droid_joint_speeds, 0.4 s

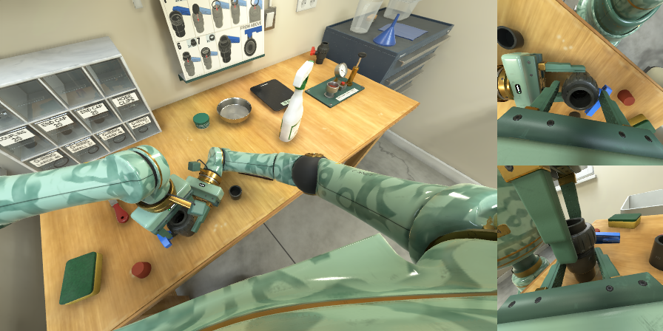R joints 56 3 -79 50 -79 106 -142, 331 94 43, -76 63 -15, 64 77 -1, 53. L joints 77 33 -89 127 108 -112 -8, 328 97 88, 0 0 -100, -65 76 0, 75. Torso joints 356. Base. Head -17 54. Camera 129 -22 532, 56 -17 -81, -30 -96 0

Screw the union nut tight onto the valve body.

[0.00, 0.00, 0.00, 0.01, 0.00, 0.00, 0.01, 0.64, 0.20, 0.00, -0.20, 0.00, -0.03, 0.24, 2.06, 0.32, -0.002, 0.000, 0.000, 0.000, 0.00, 0.00]
